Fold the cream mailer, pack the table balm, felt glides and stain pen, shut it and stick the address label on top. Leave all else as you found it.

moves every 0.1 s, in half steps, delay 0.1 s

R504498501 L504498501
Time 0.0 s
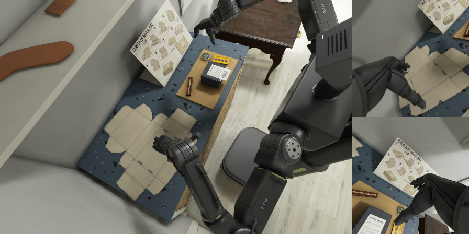C565 R510663426500600500419500559080t513490603i518589604m503590605r489590602l476588586e601616436 L467674301500600500581500441081t513510603i518411604m503410605r489410602l476412586e520661227

Rt506503501i500503499m500501500
Rt531522501i501508497m500508499r500503499
Rt549548489i503521488m500521494r499511496l498504498
Rt543570472i504527481m500528489r497524487l495508494
R503500499t510575460i504523481m500525486r496526483l492513488 L503498499
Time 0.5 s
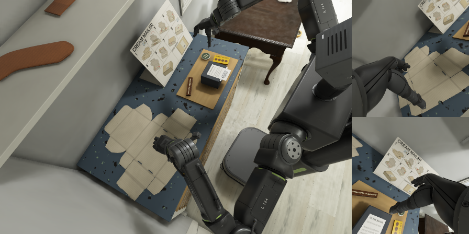C565 R510663426500600500419500559077t542508604i519597601m503599604r489594601l476588585e601616436 L467674301500600500581500441081t513510603i518411604m503410605r489410602l476412586e520661227

Rt488554469i502514486m500518486l492512488
Ri501505494m500510491r498510491
Rt489511493m501506494
Rt493505498i500500499
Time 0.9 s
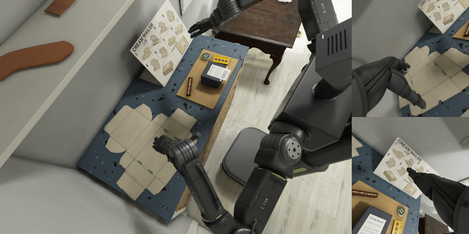C565 R510663426500600500419500559027t554583565i522619583m503626588r485620584l468600576e601616436 L467674301500600500581500441081t513510603i518411604m503410605r489410602l476412586e520661227

Lt506497501i500497499m500499500
Ri500501499l499503496 Lt531478501i501492497m500492499r500497499
Rt499500500i500501499l499502497 Lt549452489i503479488m500478494r499490496l498496498
Rt499500500 Lt543430472i504474481m500472489r497477487l494491493
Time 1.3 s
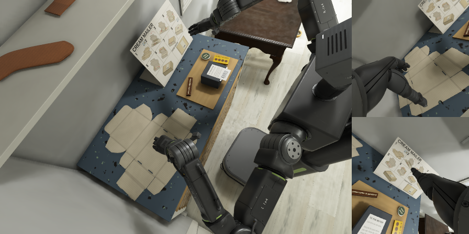C565 R510663426500600500419500559023t547587563i522618585m504629585r485622582l467601574e601616436 L467674300500600500581500441081t532500605i518406602m503406605r489408602l476412586e520661227

Ri500501498 Lt510425460i504477481m500475486r496474483l492488490
Ri500502497 Lt488446469m500482486r497483488l493489490
Lr498492493
Lt489489493m500494494r499495495
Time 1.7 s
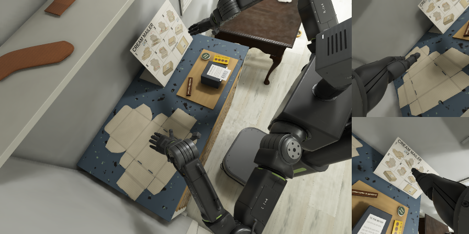C565 R510663426500600500419500559023t546587563i522618585m504629585r485622582l467601575e601616436 L467674301500600500581500441032t560425569i522383586m503377591r486383587l469402578e520661227

Lt493495498l499498498
R504496501 L504494501l499498498
R504486501e500488500 L504486501l499498498e497486501
R504472501e500474500 L504472501l499498498e497472501
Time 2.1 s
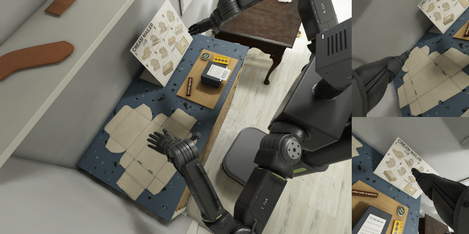C565 R510663426500600500419500559024t546587563i522618584m504629585r485622582l467601574e601616436 L467674301500600500581500441024t547413563i522382585m503371585r485378582l467398573e520660227

R504456501e498458499 L502456501l499498498e499456502
R504442499e498448499 L502442501e497446501
R504432499e498442499 L502430501e495440502
R502428501e498440499 L504428501e495438502
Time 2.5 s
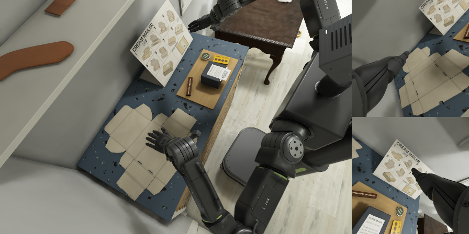C565 R510656426500600500419500559024t546587563i522618584m504629585r485622582l467601574e601608436 L467667301500600500581500441024t547413563i522382585m503371585r485378582l466396571e520653227

R502432501e498440499 L504432499l500501501e497438503
R502438501e498440499 L504438499e497438501
R504440501l500502498e498440499 L503440499e499440502
R504440501e500440500 L502438501e497438501
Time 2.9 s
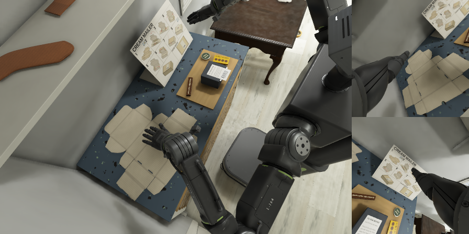C565 R509646426500600500419500559024t546587563i522618584m504629585r485622582l466602574e601599436 L467657301500600500581500441024t547413563i522382585m503371585r485378582l466397571e519644227

R504440501l500502498e500442500 L502438501e497438501
R504442499l500502498e498444499 L504442501e500440500
R504444499l500502498e498446499 L504444501e500444500
R504444499e498446499 L504444501e499446502
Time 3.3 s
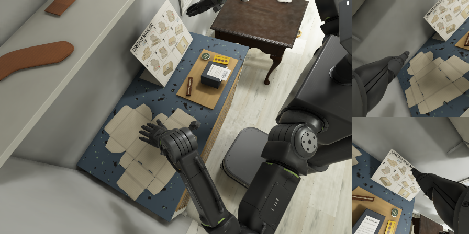C565 R510637426500600500419500559024t546587563i522619584m504629585r485622582l467604571e601590436 L467648301500600500581500441024t547413563i522382585m503371585r485378582l466397571e519635227

R504446501e497446501 L504446499e499446502
R504442501e497444501 L504440499e499442502
R504442501l500499501e497442501 L504440499e500440500
R504444501e497442501 L504442501e500440500
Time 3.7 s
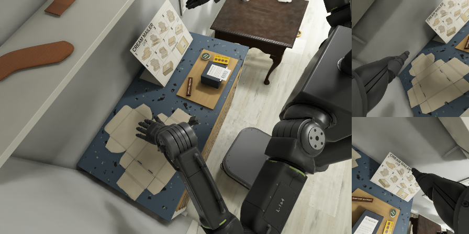C565 R510630426500600500419500559024t546587563i522619584m504629585r485622582l466605570e601584436 L467641301500600500581500441024t547413563i522382585m503371585r485378582l466397571e519629227

R502452501e497444501 L504452501e503442499
R503466499e497458501 L502466501e503456499
hold
hold
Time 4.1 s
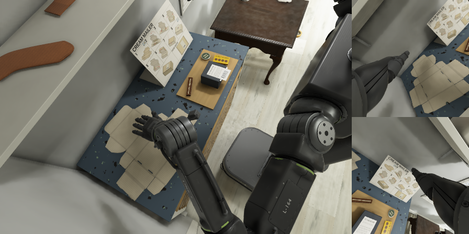C565 R510622426500600500419500559024t546587563i522619584m504629585r485622582l467604571e601574436 L467633301500600500581500441024t547413563i522382585m503371585r485378582l466397571e520619227

Ri500500499
R504496501
hold
Ri500501499
Ri501503496
hold
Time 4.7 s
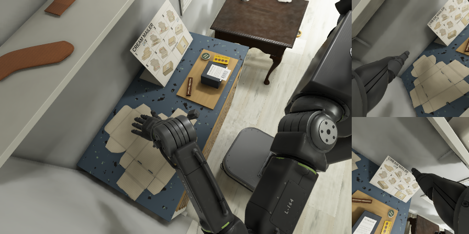C565 R510621426500600500419500559023t546587563i522618585m504629585r485622582l467604571e601574436 L467632301500600500581500441024t547413563i522382585m503371585r485378582l466397571e520619227

L496498494501498503500
L481504481501494503500
L461512461505490504500e513522494
L441524439506484506500e518536492
L423540419508480507500e519550494
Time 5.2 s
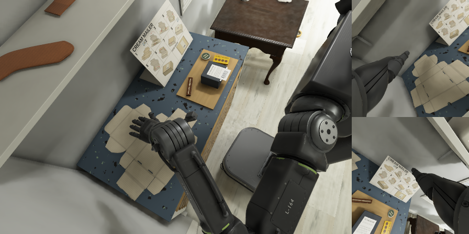C565 R510621426500600500419500559023t546587563i522618585m504629585r485622582l467604571e601574436 L463633297499600501582502443024t547413563i522382585m503371585r485378582l466397571e522621226

L410564402506478506500e523568495
L404592395506478506500e519584505
L402624399504480506500e513600517
L407658416501484503500e506612532
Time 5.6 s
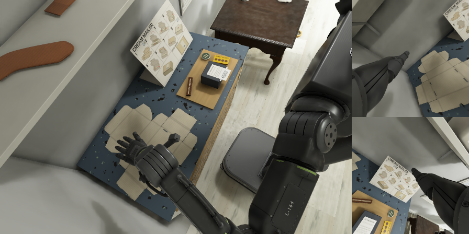C565 R510621426500600500419500559023t546587563i522618585m504629585r485622582l467604571e601574436 L449643283496600505588506453024t547413563i522382585m503371585r485378582l466397571e525632226

L415686448497492501500e493618550
L425704490492502499500e481618570
L436710536488514498500e468614588
L448700581483524500500e456602603
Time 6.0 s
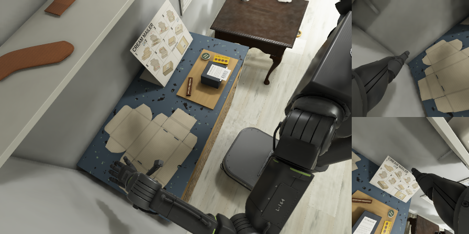C565 R510621426500600500419500559023t546587563i522618585m504629585r485622582l467604571e601574436 L437667274496600505590506458024t547413563i522382585m503371585r485378582l466397571e524646231

Ri500503497 L456680618480532503500e449586611
L463650640476538506500e446566615
L470618649475540510500
L477584641476540513500
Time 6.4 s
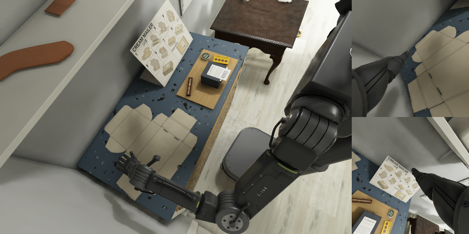C565 R509621426500600500419500559024t546587563i522620583m504629585r485622582l467604571e601574436 L429697287497600496584500445024t547413563i522382585m503371585r485378582l466397571e517660247

Ri500501499 L481556623480536514500
L487534595485528512500e467508567
L492518563490520509500
L497508533
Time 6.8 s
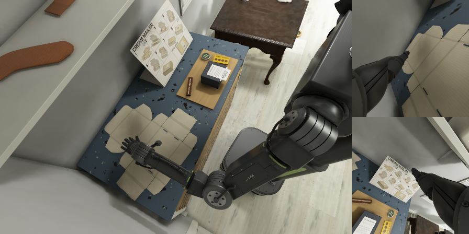C565 R510621426500600500419500559025t546587563i523621581m504629585r485622582l467604571e601574436 L425709308489598485570497429024t547413563i522382585m503371585r485378582l466397571e510664263

L501502515
hold
hold
hold
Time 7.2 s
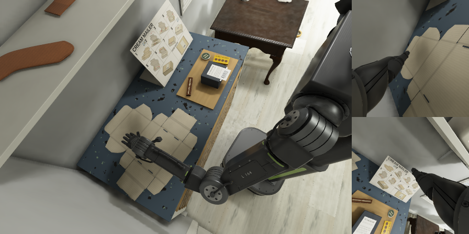C565 R510621426500600500419500559025t546587563i523621581m504629585r485622582l467604571e601574436 L424710311487598484568497427024t547413563i522382585m503371585r485378582l466397571e509664264

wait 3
L504496499
hold
L504496499
L504496499
hold
hold
R503504499
R502522494500496500500 L504502499
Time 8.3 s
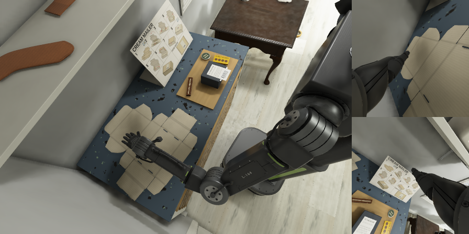C565 R510621426500600500419500559025t546587563i523621581m504629585r485622582l467604571e601574436 L424709311487598484568497427024t547413563i522382585m503371585r485378582l466397571e509664264

R503548486503492499500 L504506499
R502584477505486498500 L502512501
R501616468507482498500e471536511 L502516501
R499638461508478496500e462544510 L502520501
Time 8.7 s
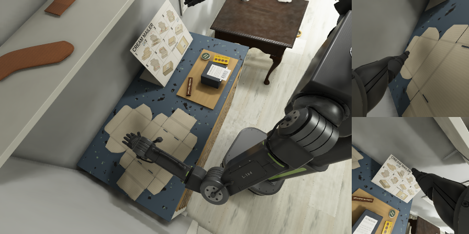C565 R509631423501600502416500554025t546587563i523621581m504629585r485622582l467604571e599577437 L424711311487598484568497427024t547413563i522382585m503371585r485378582l466397571e510665264

R500648460506476496500e455550507 L502522501
R500650458506476496500e449556505 L503524499
R500650458506476496500e444560501 L503522499
R500650458508476496500 L504522499
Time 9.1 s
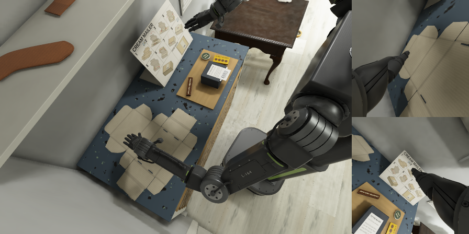C565 R508654417503600506410500544025t546587563i523621581m504629585r485622582l467604571e592585438 L424715311487598484568497427024t547413563i522382585m503371585r485378582l466397571e510666265

R500650458508476496500 L504522501498500499500
R501652456507476498500 L504524501
R500652458507476498500e440590489 L504524501
R500652458507474498500e445596487 L503524499
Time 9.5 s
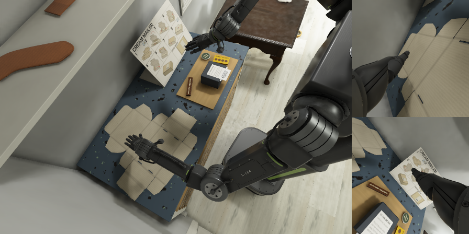C565 R508678411504599511405500532025t546587563i523621581m504629585r485622582l467604571e583597437 L424719311488598483568496427024t547413563i522382585m503371585r485378582l466397571e510666266

R500650458508474496500e455612488 L503522499
R500650458508476496500 L503522499
R500650458508476496500 L504522501
R500652458507476498500e472636471 L504522501
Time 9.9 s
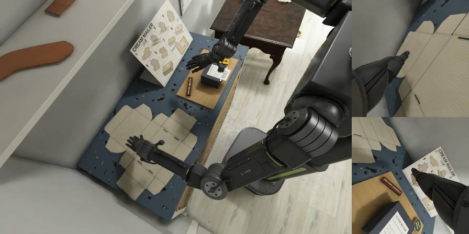C565 R507701404505599516402502519025t546587563i523621581m504629585r485622582l467604571e575614435 L424723311488598483568496427024t547413563i522382585m503371585r485378582l466397571e510668268

R500648460507476498500e477630464 L504522501
R502628465507480498500e485614465 L504518499
R501602473505484498500e491592467 L502514501
R502564484 L503508499
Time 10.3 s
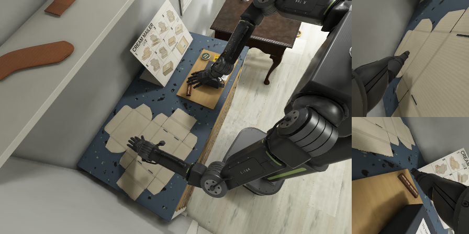C565 R507720399505598519400503508025t546587563i523621581m504629585r485622582l467604571e573629431 L424726311488598483568496427024t547413563i522382585m503371585r485378582l466397571e511668269

R503534492502494501500
hold
L504498501
hold
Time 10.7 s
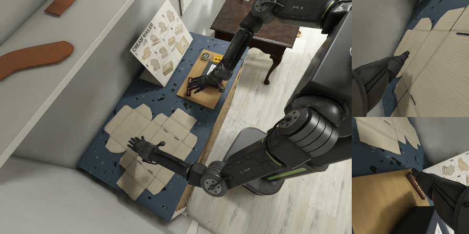C565 R507727397504598521400503505025t546587563i523621581m504629585r485622582l467604571e572636428 L424727311488598483568496427024t547413563i522382585m503371585r485378582l466397571e511668269

hold
R502498501
hold
hold
R504496501
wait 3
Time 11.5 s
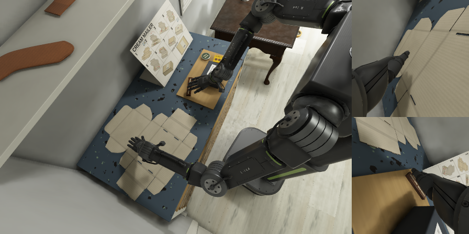C565 R507726397504598521400503505025t546587563i523621581m504629585r485622582l467604571e573636429 L424727311488598483568496427024t547413563i522382585m503371585r485378582l466397571e511668269

hold
B502504504
B509514514
B518527528
B525538539
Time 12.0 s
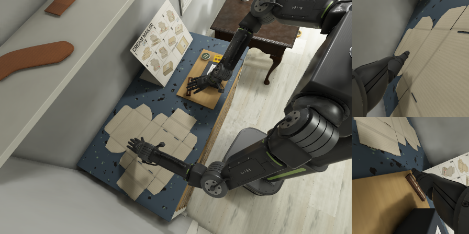C565 R505726396503598520400503503025t546587563i523621581m504629585r485622582l467604571e569636427 L423726308487598483569496428024t547413563i522382585m503371585r485378582l466397571e509668267

B526542543
B524538538
B518527528
B509513514
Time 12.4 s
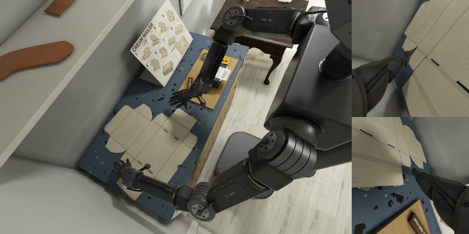C565 R475727373502598521400504491025t546587563i523621581m504629585r485622582l467604571e536636413 L405728276491598482577496437024t547413563i522382585m503371585r485378582l466397571e497668246

hold
hold
hold
hold
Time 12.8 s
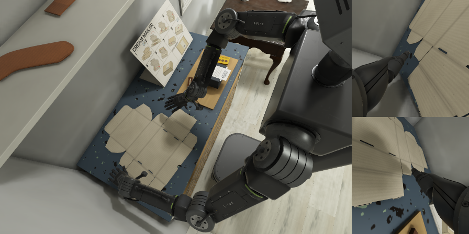C565 R475726372501598521401503490025t546587563i523621581m504629585r485622582l467604571e534636412 L406726274490598481578496438024t547413563i522382585m503371585r485378582l466397571e497668245

L496506494500500500500
hold
hold
hold
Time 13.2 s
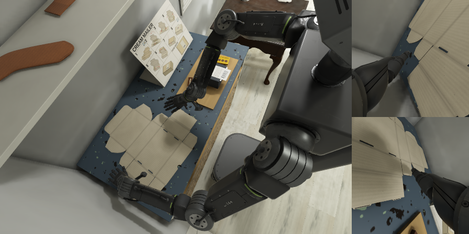C565 R474726371501598521401504490025t546587563i523621581m504629585r485622582l467604571e534636412 L405727273490598481578496438024t547413563i522382585m503371585r485378582l466397571e497668245

hold
hold
hold
R502510501 L504508499
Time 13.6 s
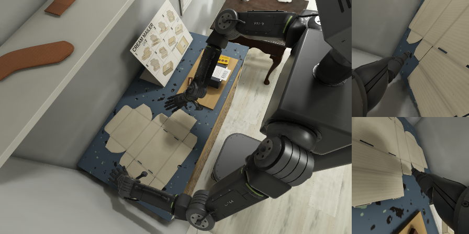C565 R474726371501598521401503490025t546587563i523621581m504629585r485622582l467604571e534636412 L405727273490598481578496438024t547413563i522382585m503371585r485378582l466397571e497668245

R504522501e508528496 L506520500
R504542499e513548492 L508540501
R504558499e514560484 L508556501500498500500
R504570499500498500500e518568479 L509566499
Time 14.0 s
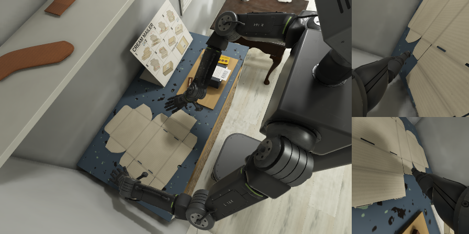C565 R474730371501598521401504490025t546587563i523621581m504629585r485622582l467604571e536641411 L406731273490598481578496438024t547413563i522382585m503371585r485378582l466397571e497669247

R505570498e519568477 L511566498
R510552489e519556481 L522550497
R520530480e520546490 L536528494499498502500
R539512476e528538504 L560510486500496500500
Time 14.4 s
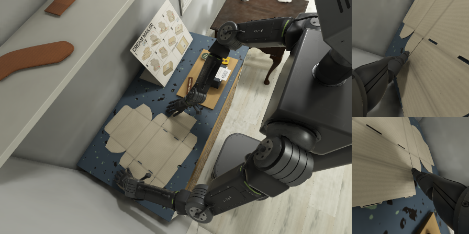C565 R474739371502598521401504489025t546587563i523621581m504629585r485622582l467604571e538649409 L407740273490598481579496438024t547413563i522382585m503371585r485378582l466397571e497671250

R560502475i500498502m500499501 L587502478500494500500
R576500476500502500500 L608502473500492500500i501499498
R588500479i501498502m500499502 L619500470500492500500m501501501
R595500479500504500500i501499500 L626500469501492498500i502499498
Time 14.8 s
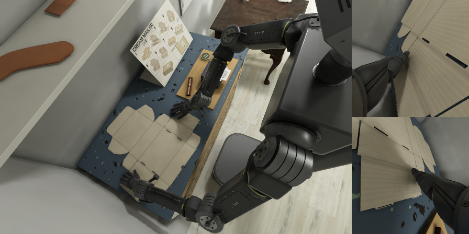C565 R483741367501598521401503489025t546587563i522621581m503629584r485622582l467604571e544655411 L420741270490598481581497441025t547413563i521380582m503371585r485378582l466397571e511674239

R597500479e534516523 L629500468499492497500i502499498
R597500479e533516520 L628500469499492497500m500501501
R596500481501502498500i501500500e530514517 L626500469499490497500i502499497m500501502
R590500481m501499502e531516515 L619500470499492497500i502500497
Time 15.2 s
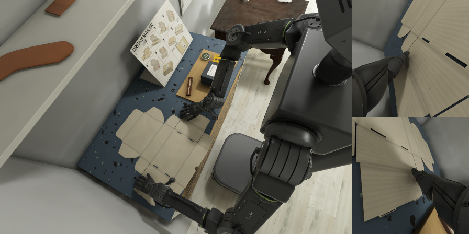C565 R497741363500598521400502491025t546587563i522620581m503629585r485622582l467604571e550658415 L438741265490598481583498445025t547413563i522380582m504371585r485378582l466397571e528675228

R585500484499502497500i501501500e528516510 L610500472499492497500
R578500483499502497500i501499501m501499501e527516508 L602500475499492497500m500501501
R568496488m501498502e524512509 L590494479i502498496
R540472502e514490520 L565470489i501500500
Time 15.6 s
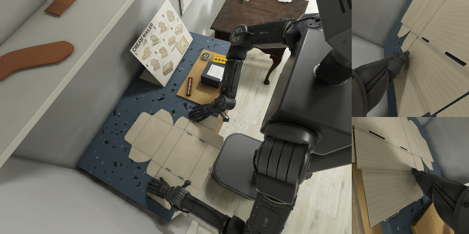C565 R509741361501598521400503492026t546587563i523621581m504630585r485622582l467604571e554660417 L455741261492598481586497449026t547413563i523379578m503370585r485378582l466397571e542673224

R507446517497500501500i500499502e506468532 L542444502501500498500m501501502
R475446534494496504500i500500501m500499501 L551444518503504497500i499501503m501501501
R458464540489492507500i499500500m499500499 L578462530508506494500i499499501
R450484546486488510500m499501499 L609482539511510493500i499500501m500500499
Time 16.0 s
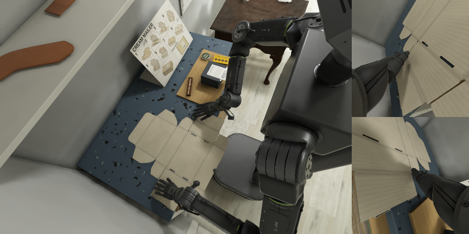C565 R510734363500598519400502491024t546587563i523620582m504628587r485622582l467604571e556655422 L463734261493598482586497449025t547413563i524379579m504372587r485378582l466397571e549670220

R447494547485488512500 L627492542513510494500i499501502
R446498544485488512500e512472526 L633496544513512494500
R443500546483488511500 L636498542513512494500
R443502546483488511500 L635500544513512492500
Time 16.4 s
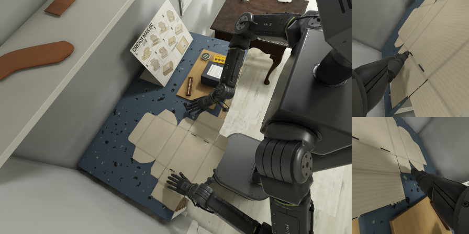C565 R502733369494599511401496485025t546587563i522620581m503629586r485622582l467604571e558651426 L482733267495599488583498444025t547413563i523379581m504372586r485378582l466397571e563666219

R443502546483488513500 L634500542513512492500
R443502546485488514500 L634500542513512492500
R446502544485488512500 L630500540513510494500
R454502539488488510500 L612500536511510493500
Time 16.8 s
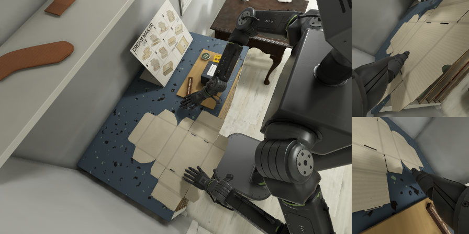C565 R494734375488599503403489480025t546587563i522620581m503629586r485622582l467604571e559650428 L500733273497600495579499439025t547413563i523380581m504372585r485378582l466397571e573661219

R466500530488492509500 L587500529
R479500518 L553500517506504496500
R490500509497498503500
R497498503 L512500502
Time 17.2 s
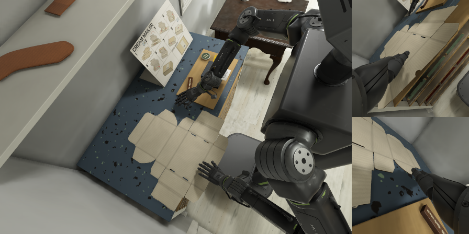C565 R487734380484599496404483476025t546587563i522620581m503629586r485622582l467604571e560650428 L515733279500600499576500436025t547413563i523380581m504371585r485378582l466397571e583655220

hold
hold
hold
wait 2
R501500498 L501500498
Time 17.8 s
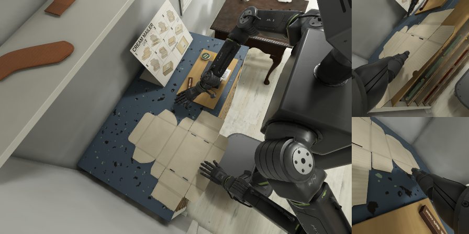C565 R486734381483599496405483475025t546587563i522620581m503629586r485622582l467604571e560650428 L516733279500600500576500435025t547413563i523380581m504371585r485378582l466397571e583655220

hold
hold
R501500498 L500500500
L500500500
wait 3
L498500499500502500500 B499499501
R499500502500502500500 L491500501 B498497504
R498498506 L485500501499504502500 B496495507
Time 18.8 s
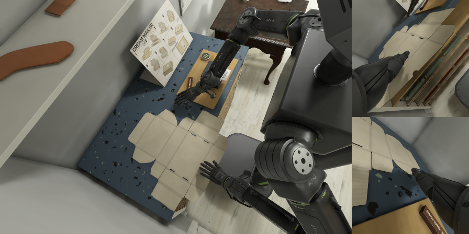C565 R486734380484599496405483475025t546587563i522620581m503629586r485622582l467604571e560650428 L516733279500600500576500435025t547413563i523380581m504371585r485378582l466397571e583655220

R495498509500504500500 L480498503499504502500 B495493510
R494498511499506502500 L473498505500506500500 B493492512
R492498512499508502500e494498498 L466498505500508500500 B492490514
R489500513500508500500 L459500507500508500500 B491489516
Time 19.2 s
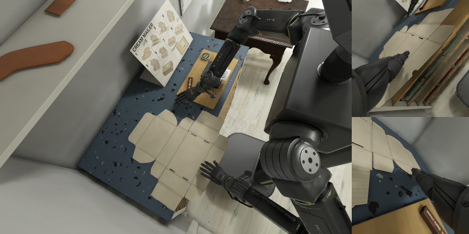C565 R487734380484599496405483475025t546587563i522620581m503629586r485622582l467604571e560650429 L517733279500600500577500436025t547413563i523380581m504371585r485378582l466397571e585657220

R486498514500510500500 L457500506500510500500 B491488517
R485500518500510500500 L452498508500510500500 B490488518
R485498518500510500500 L450498508500510500500e443520488 B490487518
R487498519500510500500 L450498508499510502500e446518489 B490488518
